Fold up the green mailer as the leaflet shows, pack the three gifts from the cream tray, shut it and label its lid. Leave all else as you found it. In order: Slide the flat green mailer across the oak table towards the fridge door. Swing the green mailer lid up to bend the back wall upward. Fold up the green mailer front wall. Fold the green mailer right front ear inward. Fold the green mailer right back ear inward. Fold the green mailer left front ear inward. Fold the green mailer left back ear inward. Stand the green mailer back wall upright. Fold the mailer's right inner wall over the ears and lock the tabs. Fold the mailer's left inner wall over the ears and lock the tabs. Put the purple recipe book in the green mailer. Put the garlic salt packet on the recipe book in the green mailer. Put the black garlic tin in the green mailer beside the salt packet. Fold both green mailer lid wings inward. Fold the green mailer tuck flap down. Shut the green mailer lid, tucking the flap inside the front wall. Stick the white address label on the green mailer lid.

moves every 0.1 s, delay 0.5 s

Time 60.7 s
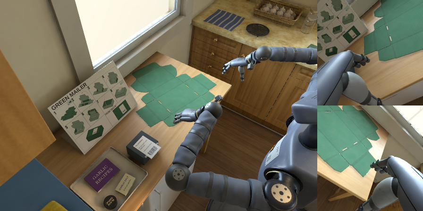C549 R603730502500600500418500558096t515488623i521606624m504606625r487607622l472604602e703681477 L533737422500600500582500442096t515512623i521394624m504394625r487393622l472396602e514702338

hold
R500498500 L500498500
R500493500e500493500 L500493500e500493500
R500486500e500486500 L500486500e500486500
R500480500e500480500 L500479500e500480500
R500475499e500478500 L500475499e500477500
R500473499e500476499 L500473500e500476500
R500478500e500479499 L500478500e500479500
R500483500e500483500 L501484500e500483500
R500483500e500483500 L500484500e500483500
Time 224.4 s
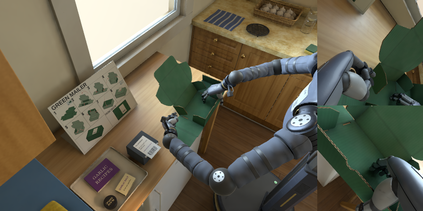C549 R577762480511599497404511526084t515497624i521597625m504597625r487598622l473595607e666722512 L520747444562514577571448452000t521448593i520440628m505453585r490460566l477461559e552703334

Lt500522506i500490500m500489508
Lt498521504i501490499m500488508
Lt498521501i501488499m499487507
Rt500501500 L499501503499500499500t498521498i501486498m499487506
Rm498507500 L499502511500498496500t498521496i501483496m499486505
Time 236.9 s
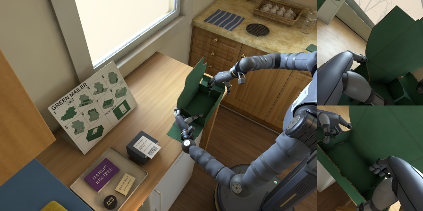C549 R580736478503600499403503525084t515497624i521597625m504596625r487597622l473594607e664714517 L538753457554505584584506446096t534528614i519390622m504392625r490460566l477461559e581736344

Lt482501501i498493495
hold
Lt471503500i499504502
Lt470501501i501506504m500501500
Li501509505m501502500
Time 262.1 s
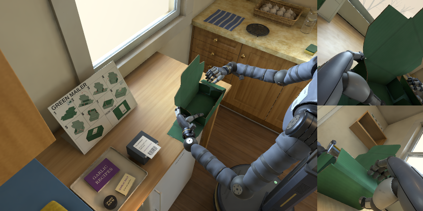C549 R576750509429545446469411467053t515513624i521581625m504581625r487581621l472583609e676733501 L539752457552506585585501447096t524527616i522379617m504392625r490460566l477461559e581735342

R489494485519498483500
R489494486520496483500
R489495486520495483500
R488496485520496483500
R489498485521497483500
R490500486521497484500t500501500
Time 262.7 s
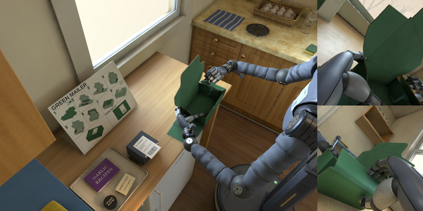C549 R574750506436561454458422454053t515513624i521581625m504581625r487581621l472583609e680730507 L539752457552506585585501447096t524527616i522379617m504392625r490460566l477461559e581735342

R493501488521498484500
R495502491521498484500t500502500
R496504495521498484500
R496505498520498485500
R497504500513499491500t500503500
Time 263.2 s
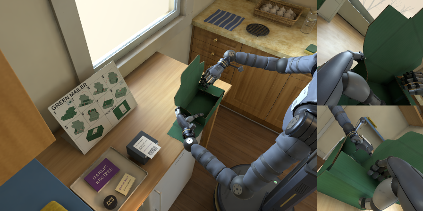C549 R569749499463591480444461427054t515512624i521581625m504581625r487581621l472583609e674718517 L539752457552506585585501447096t524527616i522379617m504392625r490460566l477461559e581735342

R498502501
Lt483502499
hold
Ri500498500
Lt481500498
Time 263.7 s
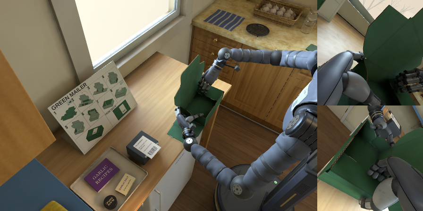C549 R568751497490598515442506419054t515512624i521581625m504581625r487581621l472583609e662710520 L539752457553506585585501447096t524527616i522379617m504392625r490460566l477461559e581735342

Lt478500498
Ri499498500 Lt476500497
Lt474500497i500508505m500507500
Lt472499497i500512506m500511500
Lt471498496m500512500
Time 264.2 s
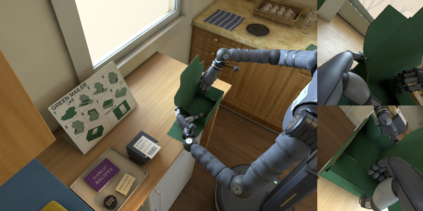C549 R568751497490598516442508419052t515513624i521581625m504581625r487581621l472583609e662710520 L539752457553506585585501447096t526525618i522379617m504392625r490460566l477461559e581735342

Rt500500501 Lt471498496m500512500
Lt470498496m500508500
Lt472498496m500505501
Ri501500501 Lt473497496m500501501
Rt500500499
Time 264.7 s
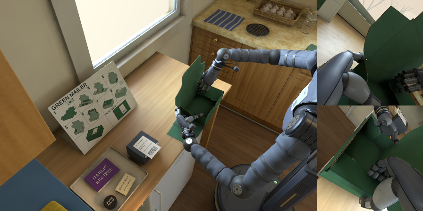C549 R568751497490598516442508419052t515513624i520580625m504581625r487581621l472583609e662710520 L539752457553506585585501447096t523526617i521388622m504398625r490460566l477461559e581735342

Lt487503497m500497500
Lt490503498m501495499
Lt494502499m501493499
Ri500500499 Lt495501499m501497499
Lm500501500
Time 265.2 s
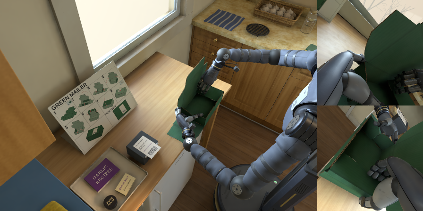C549 R568751497490598516442508419052t515513625i521581626m504581625r487581621l472583609e662710520 L539751457552506585585500447096t521527616i521391623m504400626r490460566l477461559e580735341

R499501500502500499500t500505500i500494499m500495500r500495500l500494500 Lt489501499
R497507499509500494500i500495500 Lt485501499m499503501
R495512499514500492500t500501500r500495500
R495512500510499496500t500499500i500495500m500496500r500495500l500494500
R498510503502499501500i499500500m500496500r500495500l500494500
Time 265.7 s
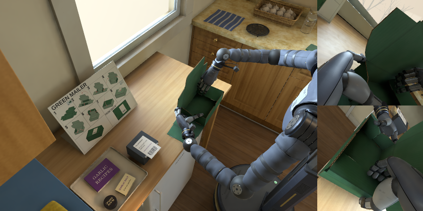C549 R568751497490598516442508419053t515513624i521581625m504581625r487581621l472583609e662710520 L539752457553507585585502447096t529527616i522391623m505395625r490460566l477461559e581736342

R501510505497500505500m500496500r500495500
R501510506495500507500i500502500m500496500r500495500l500495500
R501509507495500508500t500509499i500495499m500499500r500497500l500498500
R501508507494500509500
R501508507494500509500e518505502
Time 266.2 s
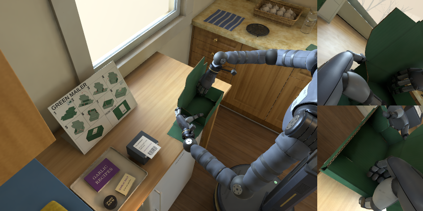C549 R567755498496596529444522420046t515513624i521574625m504574625r487574621l472574609e657709518 L539752457553506585585502447096t528527616i522390623m504398626r490460566l477461559e581736342

R501507507493500508500t500505500i500495500m500498500r500497500l499498500
R502506507493500508500m500497500l499497500
R502506506493501507500t500503500i500496500r500497500
R502505506494501506500t500503500i500495500m500497500r500497500l499496500
R501505505497500504500t500505500i500495500m500496500r500499500l499496500
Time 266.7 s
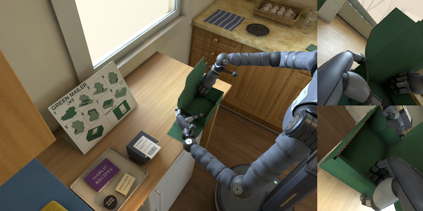C549 R567759500482596519442505419036t515521623i521572625m504572625r487569621l474571609e665713519 L539752457553506585585502447096t528527616i522390623m504398626r490460566l477461559e581736342

R500504503504500499500t500506499i500495499r500499500
R500504501509501495500t501507499i500494499m500495500r500499500l499496500
R499502501508501496500t501507498i500493499m500495499l499496500
R500502501504500499500t501507498r500498500
R500501501501500501500t500507498i500494499m500496499l499497500
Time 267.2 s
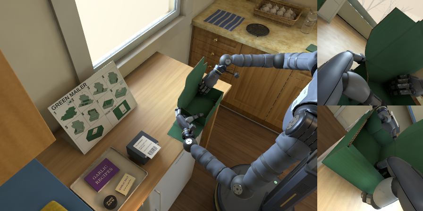C549 R568762502471595510442490419026t515526624i521567625m504568625r487566622l474567609e672716518 L539752457553506585585502447096t528527616i522390623m504398626r490460566l477461559e581736342

R500501501500500502500t500507499i500494499m500496500r500498499l499497500
R500500501t500507499i500494499m500496500r500498499l499497500
Rt501508498i500494498m501496499l499497500
Rt501510497i499493498m501495499l499496500
Rt501511496i499493498
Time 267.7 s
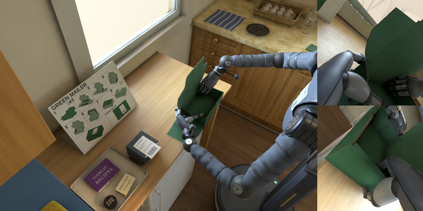C549 R568763502474595520442501419011t516535622i521561624m504562624r487564622l474562609e671715519 L539752457553506585585502447096t528527616i522390623m504398626r490460566l477461559e581736342

R499500500500500499500t501513496i499493498m500496499
R499500501498501497500t501515495i500492498m500495499l500499500
R498500501497501496500t502516494i500491497m500495498r500499500l500499500
R499501500499500499500t502518493i500489496m500494497
R499501500501500501500t502519492i499489496m500493497
R500501500502500502500t502521492i499488496r500499500
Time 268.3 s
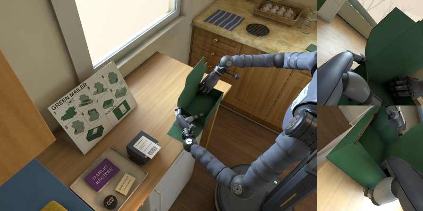C549 R568763502473594520442500418005t516537622i520556624m505558625r487562621l473558609e671715519 L539752457553506585585502447096t528527616i522390623m504398626r490460566l477461559e581736342

Rt502522491
Rt503523490i499487495m500492497r500498500l500498499
R499501500500501501500t503524489i499486494m500491496
hold
Rt503526488i500485494r500498500l500499500
